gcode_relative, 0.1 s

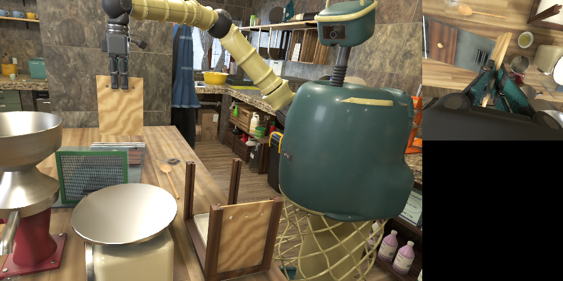R 819 -57 427, 1 -1 -100, 4 100 -1, 5. Base. Camera 744 831 557, -25 -91 -34, -97 24 8

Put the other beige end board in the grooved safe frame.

G91 G1 X-19.3 Y11.9 Z4.2 A0.4 B-0.1 C0.8 S0.0
